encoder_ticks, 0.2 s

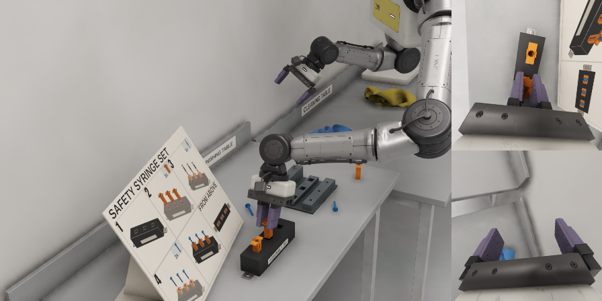R joints -28 17 -9 140 -3 -68 148, 314 -238 151, 67 0 -74, 58 -62 52, 94. L joints 24 50 -40 89 -147 78 79, 506 456 90, 21 29 -94, 79 -61 -1, 15. Torso joints 561. Base. Camera 682 1614 837, -7 -90 -43, -99 10 -5
1725,2244,1948,3637,2019,1270,3737,94,2324,2620,1598,3058,381,2932,2951,15,561,0,0,2048

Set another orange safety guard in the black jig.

1724,2243,1948,3637,2018,1270,3737,94,2322,2617,1596,3051,377,2925,2951,10,561,0,0,2048
